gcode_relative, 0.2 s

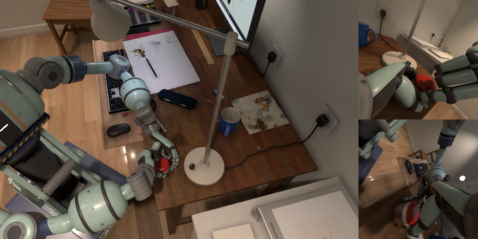R 542 209 823, 27 50 -82, -88 48 0, 60, tips 15 -4 125, 15 97 126, 6 44 74, -10 40 66. L 549 226 773, 31 -79 -53, -93 -36 0, 56, tips 15 -12 124, 24 -82 125, 6 -82 125, -10 -43 56. Camera 801 -79 1691, -28 48 -83, 86 51 1

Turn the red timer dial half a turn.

T1 G91 G1 X4.0 Y5.7 Z-12.5 A0.0 B0.2 C0.1 S53.4
T1 M100 (thumb) 0.0 2.0 0.0
T1 M100 (index) 0.0 -2.6 0.1
T2 G91 G1 X0.0 Y0.0 Z0.0 A0.0 B0.0 C0.0 S40.9
